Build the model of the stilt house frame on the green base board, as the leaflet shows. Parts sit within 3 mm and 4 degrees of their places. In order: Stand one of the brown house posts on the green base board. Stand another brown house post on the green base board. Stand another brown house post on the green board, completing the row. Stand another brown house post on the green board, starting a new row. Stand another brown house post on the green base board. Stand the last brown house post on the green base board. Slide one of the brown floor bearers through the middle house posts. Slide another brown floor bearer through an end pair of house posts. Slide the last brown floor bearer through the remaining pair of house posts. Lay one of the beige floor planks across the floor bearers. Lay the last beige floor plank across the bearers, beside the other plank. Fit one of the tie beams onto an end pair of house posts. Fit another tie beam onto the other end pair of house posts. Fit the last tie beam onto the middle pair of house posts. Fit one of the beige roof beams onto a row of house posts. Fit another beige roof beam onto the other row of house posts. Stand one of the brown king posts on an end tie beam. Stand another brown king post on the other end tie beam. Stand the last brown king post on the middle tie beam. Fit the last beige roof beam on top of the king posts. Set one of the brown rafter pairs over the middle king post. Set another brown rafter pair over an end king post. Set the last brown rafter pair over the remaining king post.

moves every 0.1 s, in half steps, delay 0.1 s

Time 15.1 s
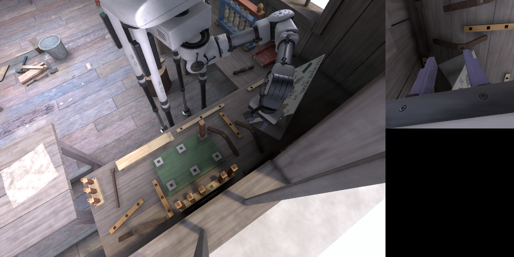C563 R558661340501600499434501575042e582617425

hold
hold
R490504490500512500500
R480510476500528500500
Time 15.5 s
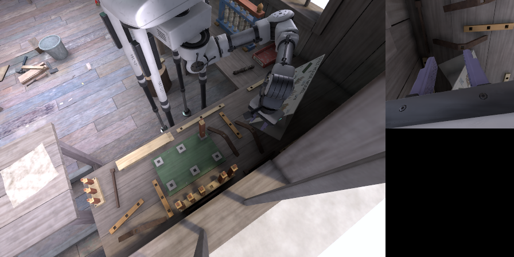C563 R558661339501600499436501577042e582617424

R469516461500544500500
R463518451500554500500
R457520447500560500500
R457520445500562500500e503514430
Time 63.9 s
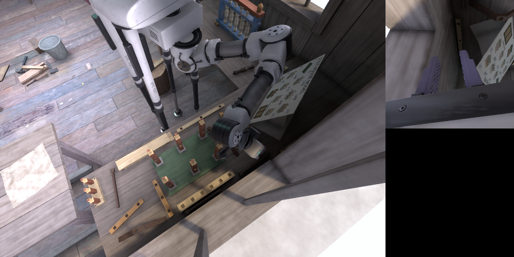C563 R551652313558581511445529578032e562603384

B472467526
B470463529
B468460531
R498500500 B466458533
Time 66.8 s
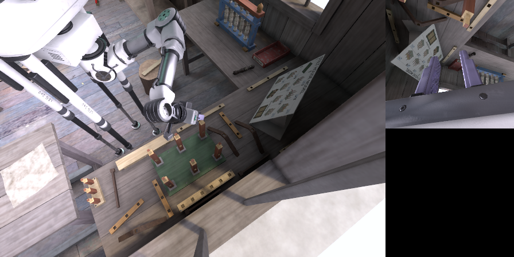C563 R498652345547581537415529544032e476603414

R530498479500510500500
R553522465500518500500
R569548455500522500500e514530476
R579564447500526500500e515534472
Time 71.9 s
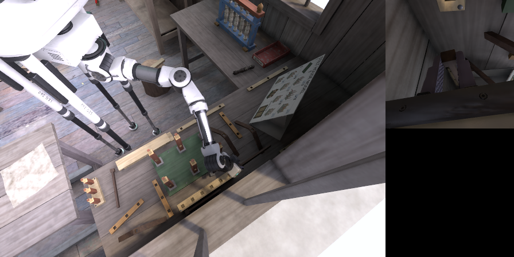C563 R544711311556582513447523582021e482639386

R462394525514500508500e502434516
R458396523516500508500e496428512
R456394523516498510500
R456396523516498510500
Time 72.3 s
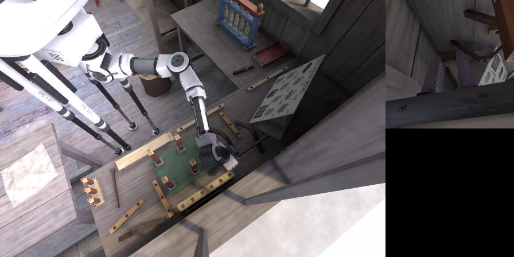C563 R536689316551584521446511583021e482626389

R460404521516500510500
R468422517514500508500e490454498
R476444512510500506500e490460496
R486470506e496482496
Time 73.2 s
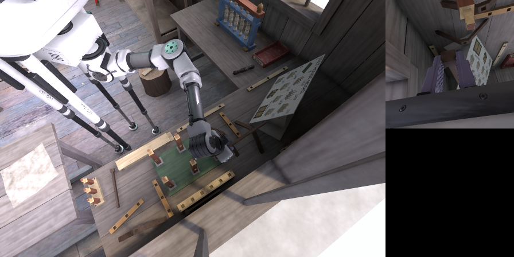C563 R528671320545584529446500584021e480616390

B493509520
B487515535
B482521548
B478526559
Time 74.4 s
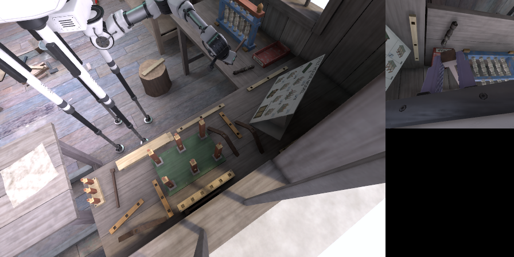C563 R534671447528584546414500552021e458616492

B491511523
B497504510
hold
hold
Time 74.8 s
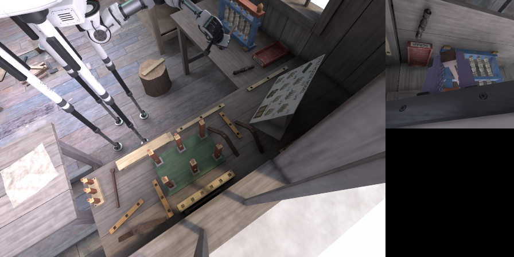C563 R531671463525584548411500546021e454616500

hold
hold
hold
hold
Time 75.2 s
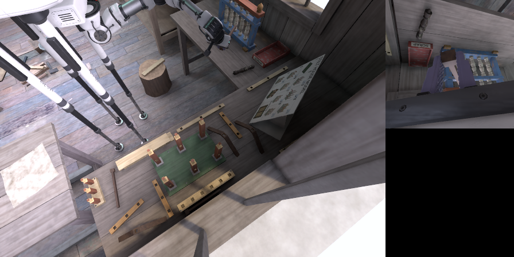C563 R531671462525584548411500546021e454616500

hold
hold
R482508484500512500500
R463520467500528500500
R441530449500542500500
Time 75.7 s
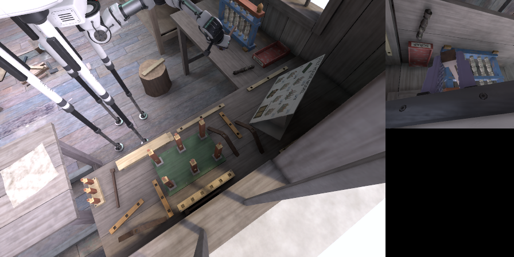C563 R529672460528584546414500552021e453616502

R427536437500552502500e483498536
R417538426500558502500e483494532
R415540424500560502500e488500526
R415540424500560502500e492508522
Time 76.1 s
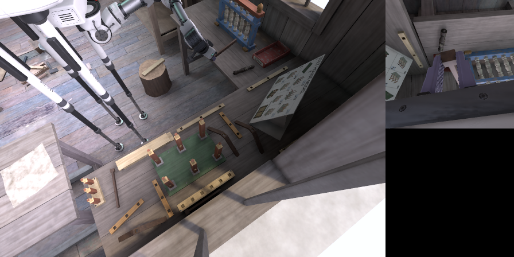C563 R514678447544584533439501580021e450616509

R415540424500560502500e496512516
R413540424500560502500e498512512
R411540424500560502500e502516504
R411540424500560502500e504514502
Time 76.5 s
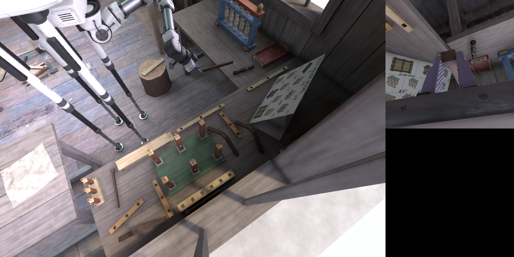C563 R496686431553584511479500598021e450618511

R411538424500560502500e508516494
R411538424500560502500e510516490
R409538424498560500500e512520484
R409540424498560500500e514520478
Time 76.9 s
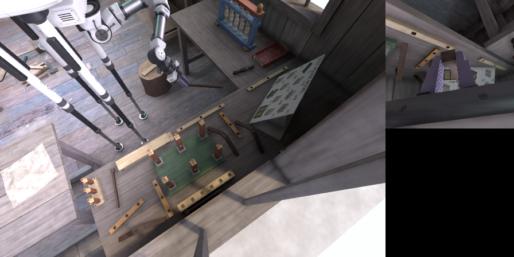C563 R478694415553584488522500598021e452622509

R407538424498560502500e517524468
R407538424500560502500e521524464
R407536426500560500500e523524460
R409536428500558500500e523524454
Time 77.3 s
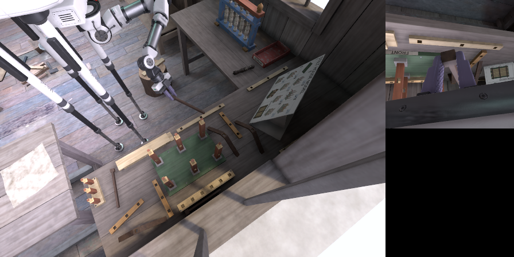C563 R459702399543584466561501579021e456627501

R417538434500554500500e521522452
R441538447500540502500e515526454
R467534463498524502500e511522470
R486520480498510500500
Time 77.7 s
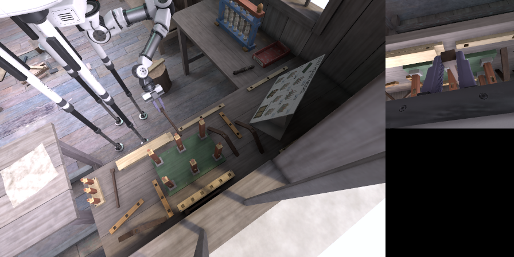C563 R444711386529584453584501554021e459632492

hold
R500500500500500500500
hold
hold
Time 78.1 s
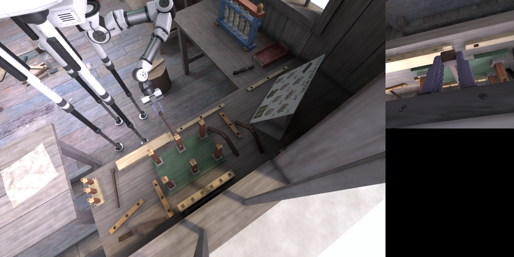C563 R443711385528583453585501553021e460632491

hold
R502498496498500498500
R504496492498500496500
R504496490
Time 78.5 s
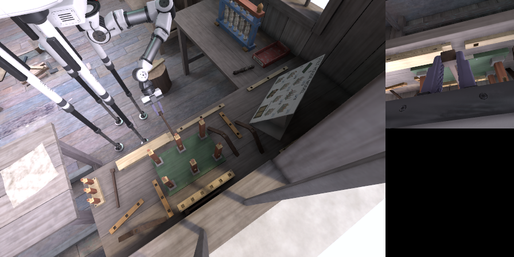C563 R444711384529583452585500553021e460633491

R506496490
R506498492
R506500492
R506500490
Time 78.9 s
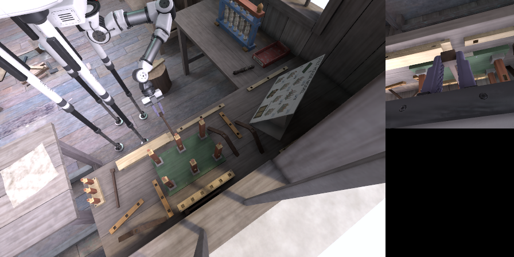C563 R445711382530583452585500553021e460633489

R508500490
R506500490
R504500490
hold
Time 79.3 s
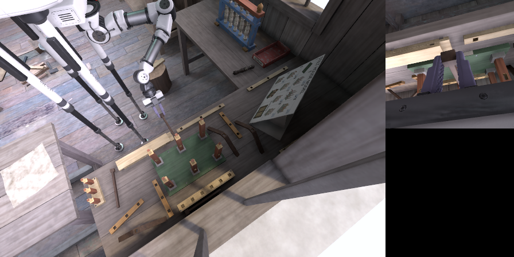C563 R446711380530583452585500553021e461633488

R502500498
hold
hold
R508500488500500500509
R517498472e504496478
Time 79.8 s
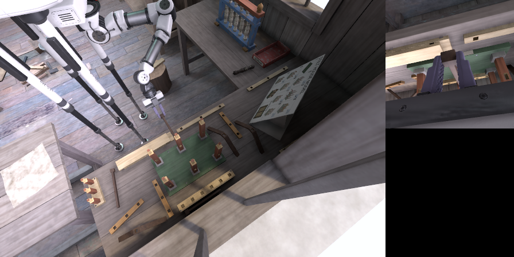C563 R447711379530583452585500553021e461633487

R523498460e505498464
R529498455498500498500e505498462
R533496449
R537496443498500500509
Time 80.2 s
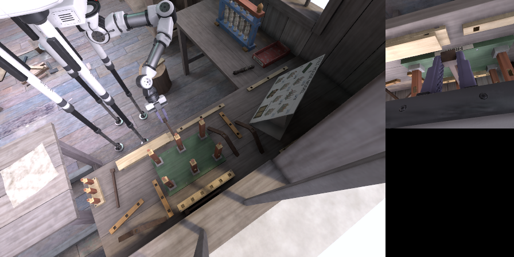C563 R452710370530582452585500552022e462633480

R537498439500500500500
R539498441e503500452
R533496447500500498509e501496454
R527496456e501500466
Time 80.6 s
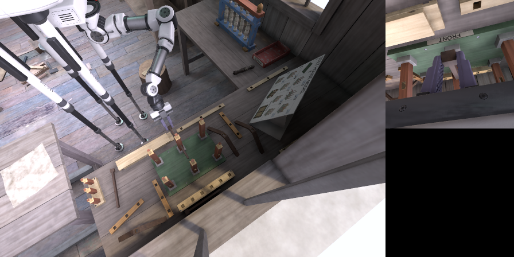C563 R460710358530583452585500552022e462633470

R516498474498500500500e500502482
R506498490498500500510
R502500500500500500506
hold
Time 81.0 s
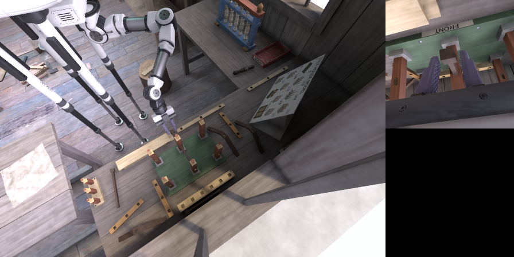C563 R462710355530583452585500552032e462633467

hold
hold
hold
hold
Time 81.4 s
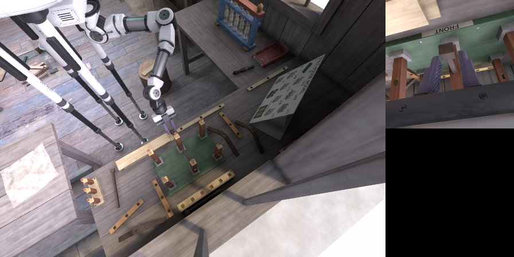C563 R462710355530583452585500552028e462633467

hold
hold
hold
hold
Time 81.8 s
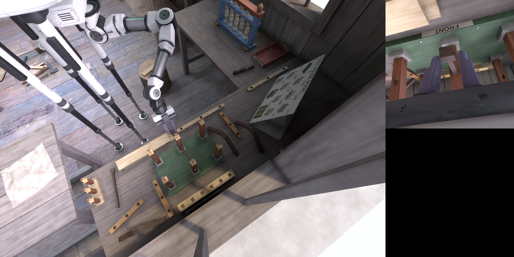C563 R462710355530583452585500552028e462633467

hold
R496504502502500502500
R494506506504498504500
R496506504
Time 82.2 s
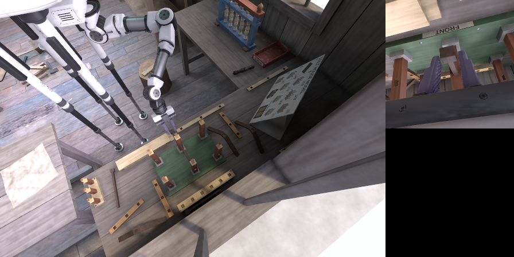C563 R461711356529584453585500553028e462633467

R498502502
hold
hold
R500500500502500500472
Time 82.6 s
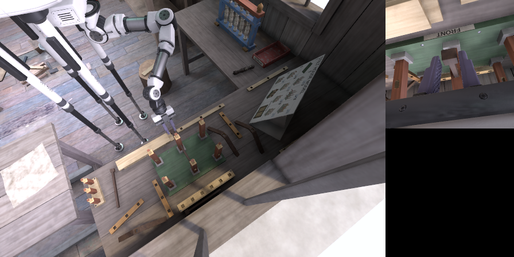C563 R461711356528584454585500553028e462633467

hold
R500500500500500500500
hold
hold
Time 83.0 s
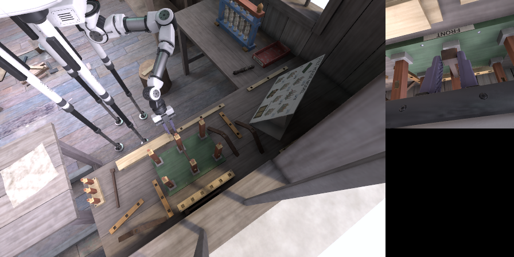C563 R461711356528584454585500553021e462633467

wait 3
R502500498500500500509
R502502496
hold
R500502500500500500510
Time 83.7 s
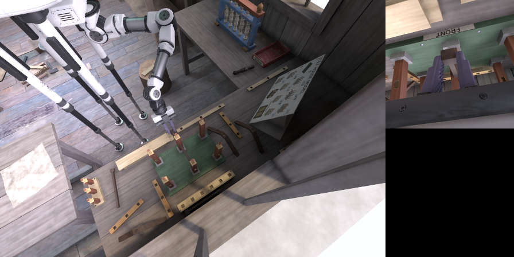C563 R461711355528584454585500553021e462633466

R500500500500500500507
hold
hold
hold
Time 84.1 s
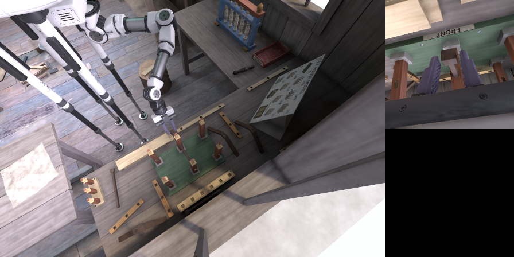C563 R461711355528584454585500553029e462633466

R500500500500500500496
hold
hold
R500500500500500500473
hold
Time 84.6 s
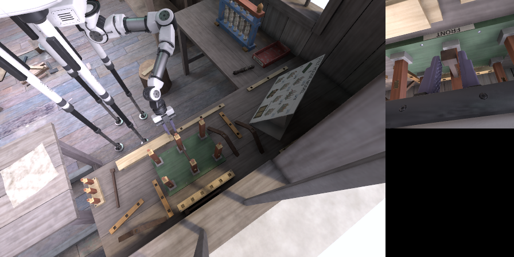C563 R461711355528584454585500553022e462633466

hold
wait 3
R500500498
R502500494
R504498492
